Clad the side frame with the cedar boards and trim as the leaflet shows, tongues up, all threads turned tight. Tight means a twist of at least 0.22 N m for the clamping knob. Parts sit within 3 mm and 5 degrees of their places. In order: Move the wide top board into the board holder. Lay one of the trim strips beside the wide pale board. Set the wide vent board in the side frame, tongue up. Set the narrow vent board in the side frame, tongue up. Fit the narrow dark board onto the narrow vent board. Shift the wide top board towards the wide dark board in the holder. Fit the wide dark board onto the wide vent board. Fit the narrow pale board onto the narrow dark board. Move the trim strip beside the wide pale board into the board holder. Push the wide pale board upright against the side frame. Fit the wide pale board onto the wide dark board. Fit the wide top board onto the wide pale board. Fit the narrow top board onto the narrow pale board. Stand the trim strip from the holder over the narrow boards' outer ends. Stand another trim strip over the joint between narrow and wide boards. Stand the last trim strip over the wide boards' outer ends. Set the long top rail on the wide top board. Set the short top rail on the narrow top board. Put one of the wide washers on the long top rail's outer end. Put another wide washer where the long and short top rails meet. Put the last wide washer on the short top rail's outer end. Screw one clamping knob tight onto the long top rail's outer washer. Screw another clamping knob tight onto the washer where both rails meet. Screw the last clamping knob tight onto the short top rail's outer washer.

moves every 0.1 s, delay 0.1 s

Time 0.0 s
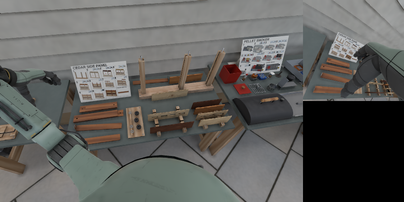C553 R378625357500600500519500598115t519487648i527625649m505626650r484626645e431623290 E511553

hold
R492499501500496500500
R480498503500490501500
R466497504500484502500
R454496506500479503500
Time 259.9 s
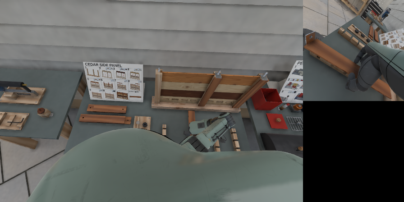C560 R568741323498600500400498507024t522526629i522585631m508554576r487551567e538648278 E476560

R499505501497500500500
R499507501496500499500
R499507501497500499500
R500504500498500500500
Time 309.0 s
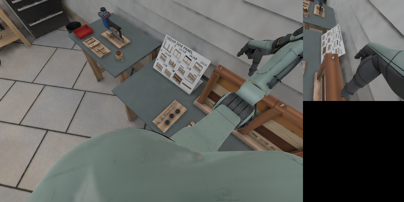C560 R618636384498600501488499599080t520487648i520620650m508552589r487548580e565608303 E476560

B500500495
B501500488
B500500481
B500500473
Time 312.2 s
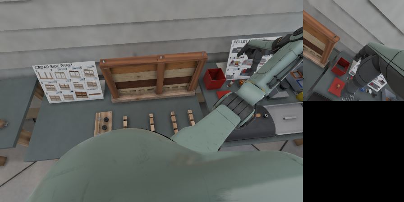C560 R618636383498600501488499599080t520487648i520620650m508552589r487548580e565608302 E476560

hold
hold
R498501499t500503501i500501500
R489505496500498500500t500508501i500498500
R477510493500496500500t500511501i500494500
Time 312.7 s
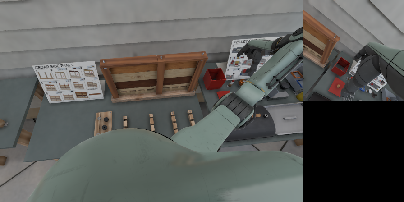C560 R616637382498600501486499599076t520491648i520620650m508552589r487548580e564610302 E476560

R465516489500495500500t500512500i500491500
R456519487500494500500t500510500i500490500
R453521485500493500500t500510500i500490500
R453521485500492501500t500509499i499490498
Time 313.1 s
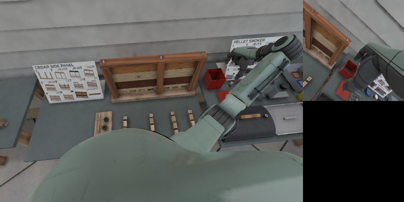C560 R601644378499600501479499598058t520503649i520609650m508552589r487548580e556623298 E476560

R453522485499492501500t500510493i500490492
R454522485499493501500t501511486i501490487
R453522485499493501500t501509484i502491483
R453521485500492501500t501506488i502491488
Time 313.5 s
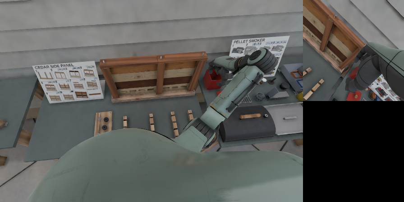C560 R578654371499600501468499595034t521519636i521592636m508552589r487548580e540641291 E476560

R453521485500492501500t501506493i501491494
R454522485499493501500t501508497i501491499
R453522486499493501500t501510498i501495500
R453522486500492501500i501495500
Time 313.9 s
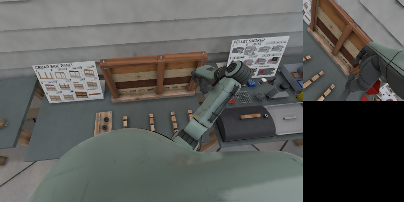C560 R560663365499600501459499591021t522527629i523582631m508552589r487548580e531649285 E476560

R453521485500492501500t500505500
R454521485500493501500t500501500
R454521485500493500500t500501500
R454522485499493500500
